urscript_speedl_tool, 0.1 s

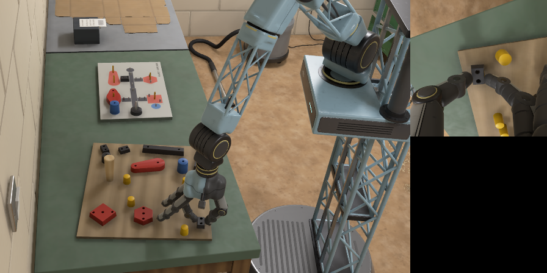R 85 1125 1084, 0 100 0, -99 0 15, 18, tips 0 -22 176, 30 112 167, 0 19 179, -30 112 168. Base. Camera 2031, 5 61 79, 100 -9 0

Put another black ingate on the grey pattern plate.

speedl(in_tool([-0.173, 0.126, -0.081, -0.01, 0.00, 0.41]), a=5)
rq_move(250)
set_thumb([0.000, 0.000, 0.000])
set_index([0.000, 0.000, 0.000])
set_middle([0.000, 0.000, 0.000])
set_ring([0.000, 0.000, 0.000])
set_base([0.000, 0.000, 0.00])
